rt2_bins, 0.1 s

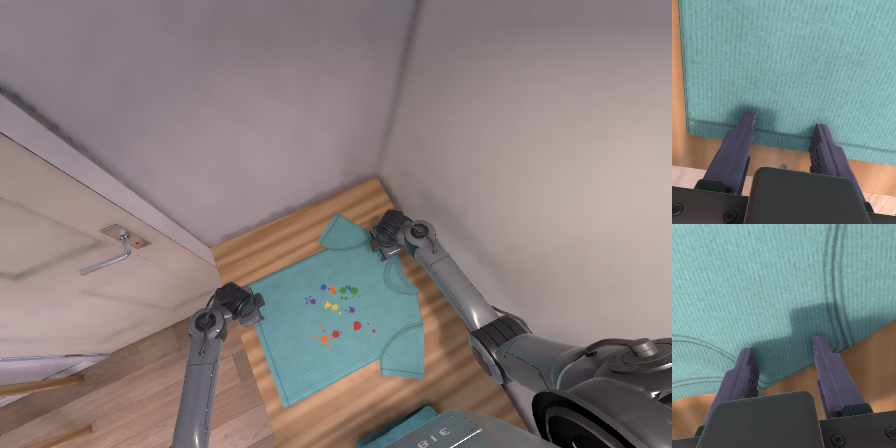R 398 -272 22, 0 0 -100, 100 0 0, 50. L 395 155 21, 0 0 -100, -100 0 0, 50. Base. Camera 211 -24 958, 33 -16 -93, -43 -90 0

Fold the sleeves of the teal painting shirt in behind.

0 128 128 127 128 128 128 120 128 128 127 128 128 128 119 128 128 128
